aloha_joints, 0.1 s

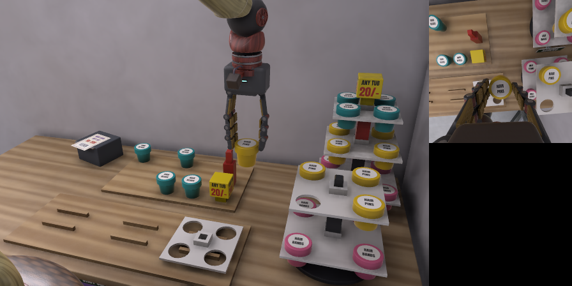R joints 19 14 26 83 0 56 -25, 605 -194 249, 1 0 -100, 10 -100 0, 56. Torso joints 259. Base. Camera -122 -487 618, 80 42 -43, 45 -89 -4
[0.330, 0.243, 0.459, 1.446, 0.008, 0.982, -0.433, 0.43, 0.259, 0.000, 0.000, 0.000]

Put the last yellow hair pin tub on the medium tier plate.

[0.417, 0.231, 0.462, 1.458, -0.006, 0.979, -0.513, 0.40, 0.259, 0.000, 0.000, 0.000]
